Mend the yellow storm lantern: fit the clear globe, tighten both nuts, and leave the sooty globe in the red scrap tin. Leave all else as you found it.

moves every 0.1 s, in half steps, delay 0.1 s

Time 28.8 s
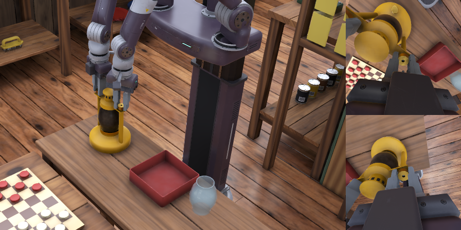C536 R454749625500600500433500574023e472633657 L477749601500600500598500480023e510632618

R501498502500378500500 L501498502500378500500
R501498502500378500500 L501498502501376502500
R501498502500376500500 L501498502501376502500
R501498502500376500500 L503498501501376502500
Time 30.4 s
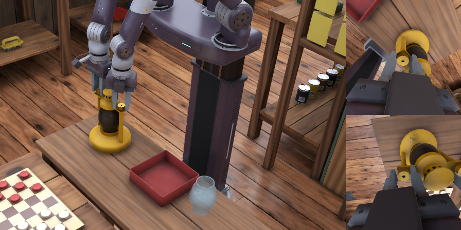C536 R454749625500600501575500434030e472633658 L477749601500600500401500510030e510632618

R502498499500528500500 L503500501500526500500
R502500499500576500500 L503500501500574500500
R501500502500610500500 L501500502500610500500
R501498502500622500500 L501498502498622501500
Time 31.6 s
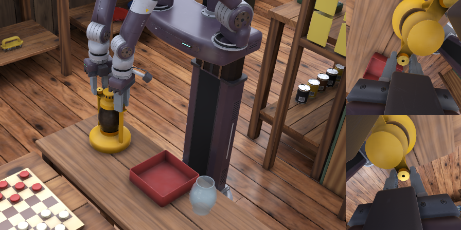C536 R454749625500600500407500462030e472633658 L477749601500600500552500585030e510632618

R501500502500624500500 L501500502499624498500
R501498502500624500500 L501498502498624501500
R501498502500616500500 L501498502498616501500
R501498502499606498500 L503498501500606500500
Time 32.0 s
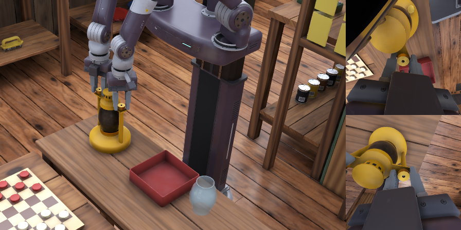C536 R454749625500600500413500550030e473633658 L477749601500600500599500511030e510633618

R501498502499578498470 L501498502500578500470
R501498502500538500500 L501498502500538500500
hold
hold
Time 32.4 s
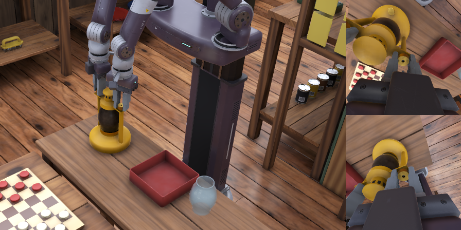C536 R454749625500600500453500588024e472633658 L477749601500600500590500457024e510633618

R501498502500472500500 L501498502500472500500
R501498502500424500500 L501498502500424500500
R501498502500390500500e500502500 L501498502500390500500e493496497
R501498502500378500500 L501498502500378500500
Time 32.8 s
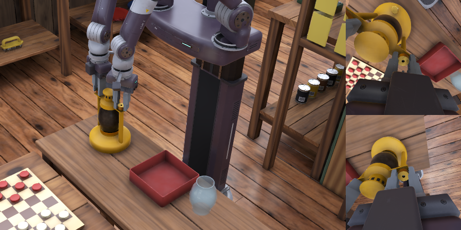C536 R454749625500600500433500574024e472633658 L477749601500600500598500480024e510633618

R501498502500378500500 L503498501500376500500
R501498502500376500500 L503498501500376500500
R501498502500376500500 L503498501500378500500
R501498502498376501500 L501498502500378500500
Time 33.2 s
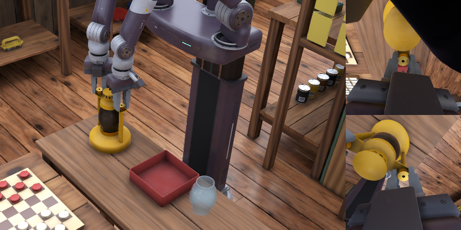C536 R454749625500600500400500495024e472633658 L477749601500600500577500564024e509632618

R501498502498378501500 L501498502500378500500
R501498502500378500500 L501498502501376502500
R501498502501376502500 L501498502501376502500
R501498502498376501500 L503498501500376500500
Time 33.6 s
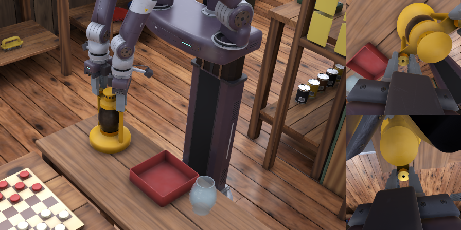C536 R454749625501600500441500419024e472633658 L477749601500600500499500600024e509632618

R501498502498376501500 L503498501500376500500
R501498502498376501500 L501498502501376502500
R501498502498382501500 L501498502501382502500
R501498502500394500500 L501498502501394502500
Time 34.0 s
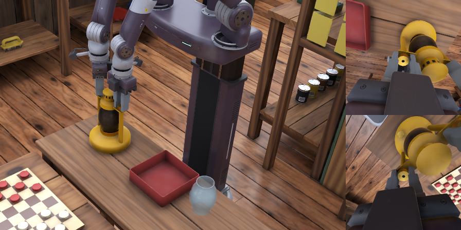C536 R454749625500600500527500404024e472633658 L477749601500600500421501561024e510632618

R501498502500422500500 L501498502501422502500
R501498502498462501500 L501498502500462500500
L501498502500488500500
hold
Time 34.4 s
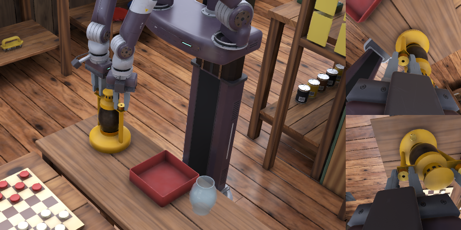C536 R454749625500600500574500433024e472633658 L477749601500600500401501510024e510632618

R501498502500500500500
R501498502500500500510 L501498502500500500510
R501498502500500500506 L501498502500500500506
hold
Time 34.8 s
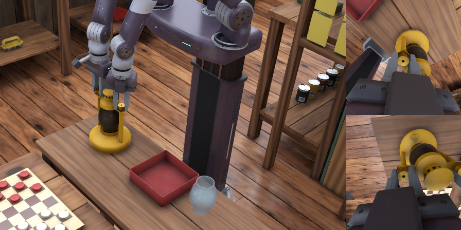C536 R454749625500600500575500434033e473633658 L477749601500600500400500509034e510632618

hold
R503498501500528500500 L503498501500528500500
R503498501500574500500 L503498501500576500500
R501500502500610500500 L503498501500610500500
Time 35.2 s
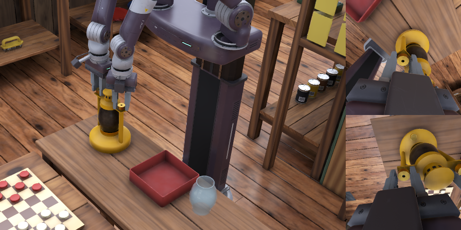C536 R454749625500600500570500428030e473633658 L477749601500600500401501516030e510632618

R501500502500622500500 L501500502500622500500
R501498502500624500500 L501500502500622500500
R501498502500624500500 L501498502500624500500
R501498502500622500500 L501498502500622500500
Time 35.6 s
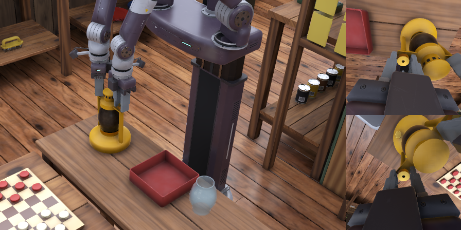C536 R454749625500600500493500400030e472633658 L477749601500600500446500584030e510632618

R504498502500622500500 L501498502498622501500
R503498501500624500500 L503498501498624501500
R501498502500624500500 L503498501497624499500
R501498502500624500500 L502500503499624498500
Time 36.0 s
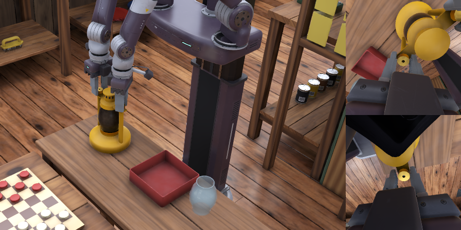C536 R454749625500600500418500443030e473633658 L477749601500600500532500595030e510632618

R501498502499624498500 L501498502500624500500
R501500502499624498500 L501498502500624500500
R501500502500622500500 L501498502498622501500
R502498503502616499500 L501498502498616501500
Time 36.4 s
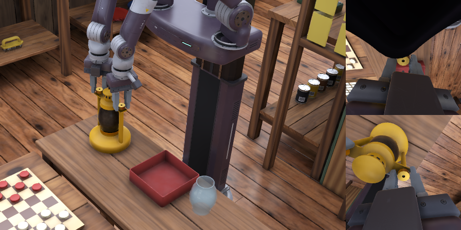C536 R454749625500600499404500529030e472633658 L477749601500600500594500533030e510632618

R504498502500606500500 L503498501500606500500
R501498502500578500470 L501498502500578500470
R501498502500536500500 L501498502500538500500
R501498502500510500500
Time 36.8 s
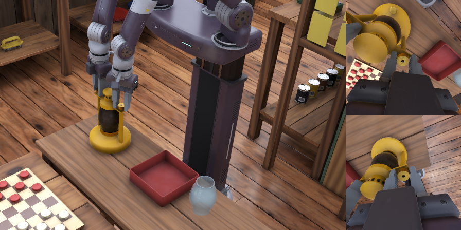C536 R455749625500600500449500586028e473633658 L477749601500600500592500461025e510632618

hold
R501498502500472500500 L501498502500472500500
R501498502500424500500 L501498502500424500500
R501498502500390500500 L501498502500390500500
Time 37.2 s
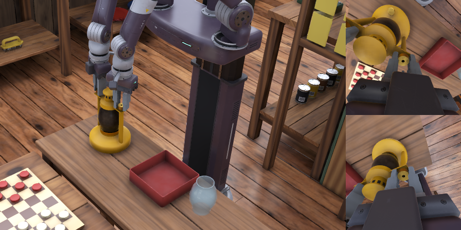C536 R455749625500600500447500585024e473633658 L477749601500600500593500463024e510632618

R501498502500380500500 L501498502500378500500
R501498502500376500500 L501498502500376500500
R501498502500376500500 L501498502500376500500
R503498501500378500500 L501498502500378500500
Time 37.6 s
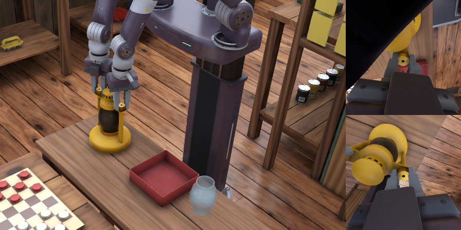C536 R454749625500600500401500517024e473633658 L477749601500600500589500545024e510632618

R503498501500376500500 L501498502500378500500
R503498501500378500500 L501498502501378502500
R503498501500376500500 L501498502501376502500
R503498501500376500500 L501498502501376502500
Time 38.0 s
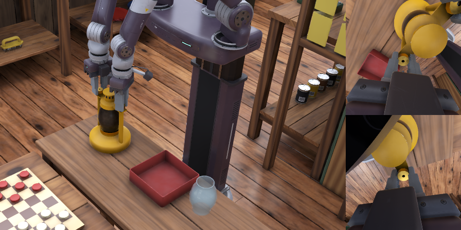C536 R454749625500600500425500434024e473633658 L477749601500600499521500598024e510632618

R503498501500376500500 L501498502501376502500
R504498502500376500500 L501498502501376502500
R504498502500376500500 L501498502501376502500
R504498502500382500500 L501498502501382502500
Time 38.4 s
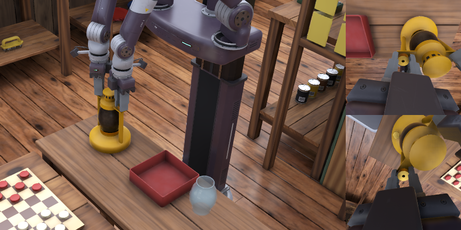C536 R454749625500600500505500400024e473633658 L477749601500600499437501577024e510632618

R504498502500394500500 L501498502501394502500
R504498502500422500510 L501498502501422502510
R502498503500462500506 L501498502501462502506
hold
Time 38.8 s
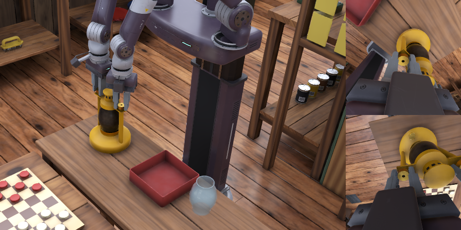C536 R454749625500600500572500430034e473633658 L477749601501600500401501514024e510632618

hold
hold
hold
hold
